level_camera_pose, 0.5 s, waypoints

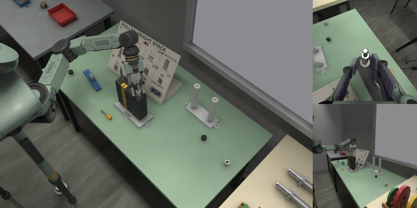R -100 1182 901, 14 83 -55, -97 0 -23, 36. Base. Camera 1418, -1 82 57, 100 1 0
R475796475514583445403500477036 B500500500

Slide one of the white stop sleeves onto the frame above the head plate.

R474791480514583445403500476044
